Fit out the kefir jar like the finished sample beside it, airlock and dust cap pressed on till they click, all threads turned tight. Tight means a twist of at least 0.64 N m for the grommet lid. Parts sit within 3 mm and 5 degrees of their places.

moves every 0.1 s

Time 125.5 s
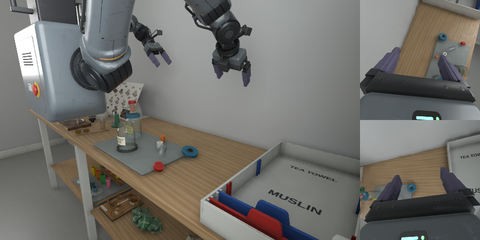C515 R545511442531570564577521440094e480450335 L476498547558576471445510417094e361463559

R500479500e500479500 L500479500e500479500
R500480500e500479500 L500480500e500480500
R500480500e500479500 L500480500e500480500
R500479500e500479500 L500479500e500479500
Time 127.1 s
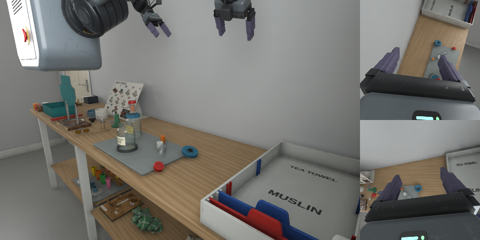C515 R545474442531570564577521440094e480412335 L476461547558576471445510417094e361426559

R500480500e500479500 L500480500e500479500
R500479500e500479500 L500479500e500479500
R500478500e500479500 L500478500e500479500
R500479500e500479500 L500479500e500479500
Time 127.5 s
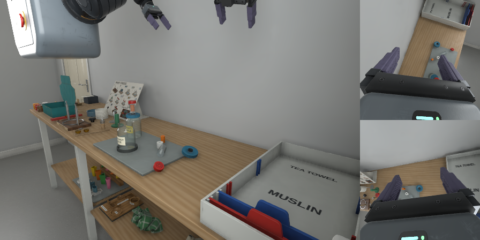C515 R545465442531570564577521440094e480403335 L476452547558576471445510417094e361417559

R500479500e500479500 L500480500e500479500
R500479500e500479500 L500479500e500479500
R501480500e500479500 L500479500e500479500
R500481500e501480500 L500481500e500480500
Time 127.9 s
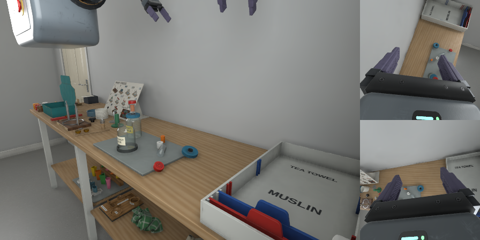C515 R545456442531570564577521440094e480394335 L476443547558576471445510417094e361408559

R500483500e502480500 L500483500e500481501
R500487500e502482500 L500487500e499484501
R500491500e501488500 L500491500e499489501
R500495500e500495500 L500495500
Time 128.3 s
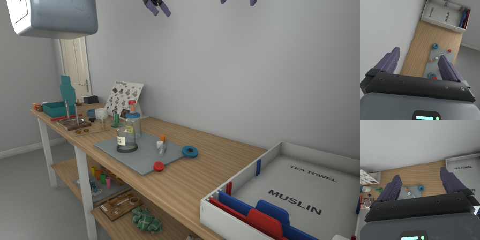C515 R545450442531570564577521440094e480386335 L476437547558576471445510417094e361401560

L500497500
hold
hold
R500499500
hold
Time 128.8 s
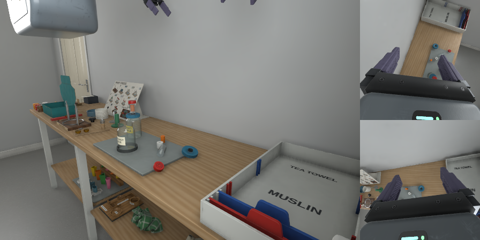C515 R545449442531570564577521440094e480386335 L476436547558576471445510417094e361400560

hold
R500500500
R502503499501500500500
R503506498502500501500e505510494
R504508497503500501500e508516492
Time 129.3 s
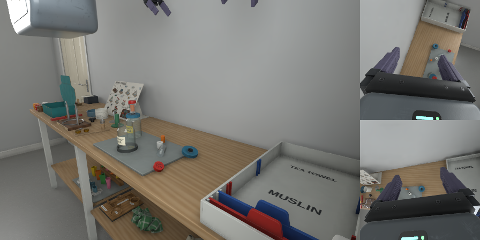C515 R546451441531569566577523440094e481388334 L476436547558576471445510417094e361400560

R505512497503500501500e509520491
R505517498503500502500e512524491
R505520500503500502500e514528491
R503524503504499502500e516531492
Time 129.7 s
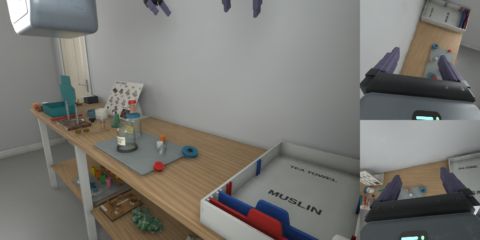C515 R548459441529566569576528442094e486399330 L476436547558576471445510417094e361400560

R500529507503497503500e519535493
R497533512503496503500e522538498
R493536518502494503500e525539502
R487539523501492502500e527541507
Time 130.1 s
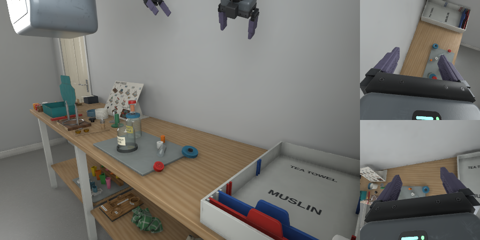C515 R546474447520564574579534449094e496415329 L476436547558576471445510417094e361400560

R482540529500490502500e529542511
R476541534499488501500e531539519
R470540537498486499500e532535525
R465540538496484498500
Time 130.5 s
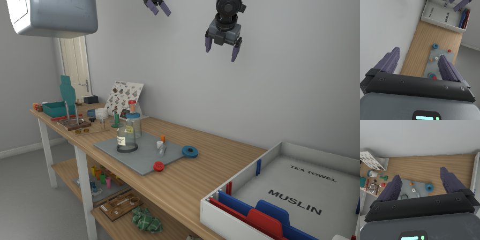C515 R534492462505566575588533465094e509432337 L476436547558576471445510417094e361400560

R460537539495481497500
R457537537494480495500e531523541
R456534533493478492500e529513544
R458531528492477490500e527505549
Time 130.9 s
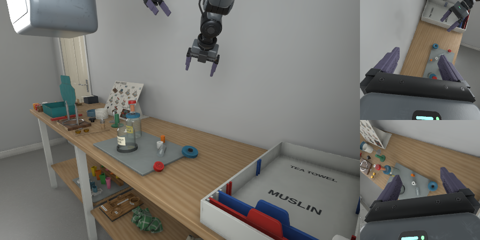C515 R515508478489573567597522493094e523442355 L476437547558576471445510417094e361400560

R461532520491477488500e523501550
R464530514490477486500e520495550
R471528507490477485500e516489549
R480526502490477484500e512485547
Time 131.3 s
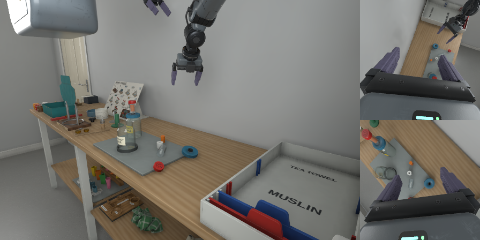C515 R501521483485585550597501526094e531440377 L476436547558576471445510417094e361400559

R488524498490478483500e509482546
R495521495490480483500e505481544
R502517491490481483500e502479538
R508513490490483484500e499478535
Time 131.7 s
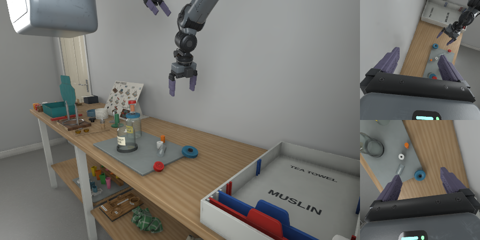C515 R500529480496594534582484555094e534432396 L476436547558576471445511417094e361400560

R512510491491485485500e497478532
R514508490492487486500e496481526
R515504491493489488500e496482521
R514503493494491490500e496486517
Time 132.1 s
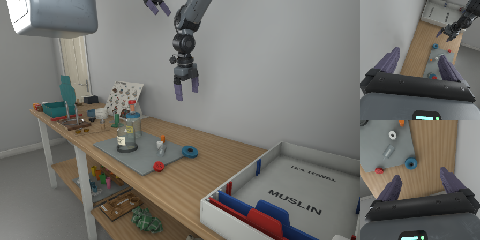C515 R506532477510597523566476572094e532423408 L476436547558576471445510417094e361400560

R512501494496493492500e496489513
R509500496497495494500e497492509
R505500498e498495506
R501500499499500499500e499498503
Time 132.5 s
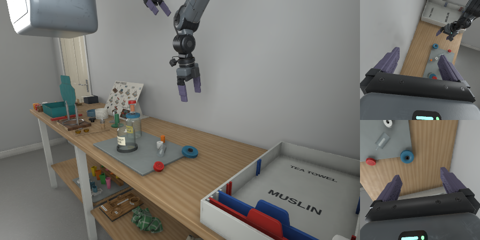C515 R510533475515597521559474576094e531419412 L476436547558576471445510417094e361400560

hold
hold
hold
R500506500500498501500 L498504498
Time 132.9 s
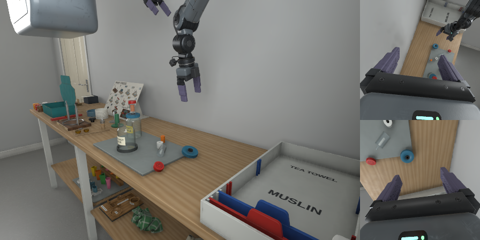C515 R509533475515597520559474577094e530419412 L476436547558576471445511417094e361400560

R500513499500496502500e504517493 L495510496499499499500
R500523498500495503500e506528488 L492519493499498497500
R500532497500493505500e506537485 L489527489498498496500
R501542497500490507500 L485535486498497496500
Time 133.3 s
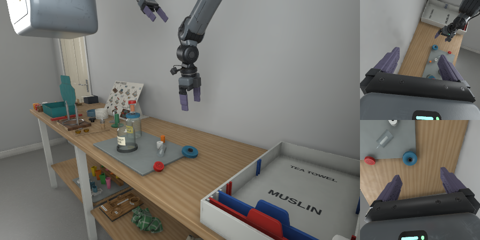C515 R509545474507597521553478582094e533430408 L472446543562573471448511416094e355407562

R501549496500488508500 L482540484497497495500
R501552496500487508500e499540494 L480543482497497494500
R500553496501487508500e497539499 L480544482497496495500
R500552495501488508500 L480544482497496495500
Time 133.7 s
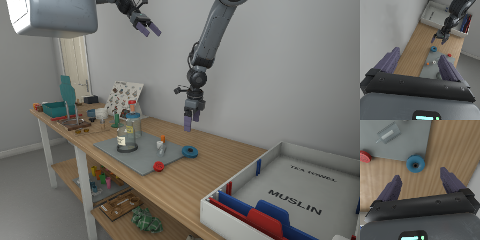C515 R510568472491597521538484591094e532446406 L463465535569567472454512412094e342419564

R501549497502488507500 L481544483497497494500
R501541498502491506500 L480544483497497494500
R501533498501493505500 L480544482496497495500
R501522500501496503500 L480543482496497495500e477522492
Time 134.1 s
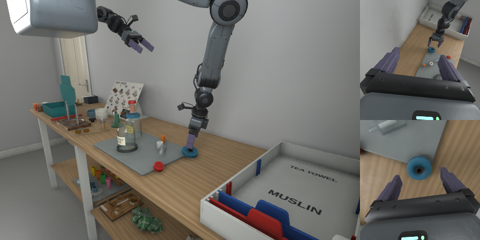C515 R510585472480596520527486595094e530458411 L455485527576559473459511409094e330432562

R500513500501498501500 L481544483497497494500e479520492
R500506500 L481544483497497494500e480520491
L480544482497497494500
L480544483497497494500
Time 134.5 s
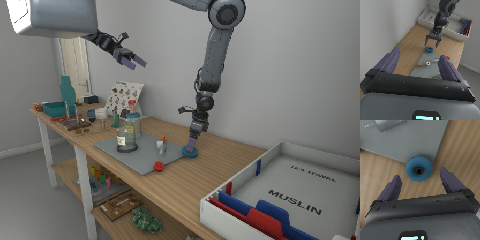C515 R510587472479596521527485595094e529460412 L446504519582551474464510407094e321441558

L480544483497497495500
L480543483496497495500
L480543483496497494500
L480544482497497494500
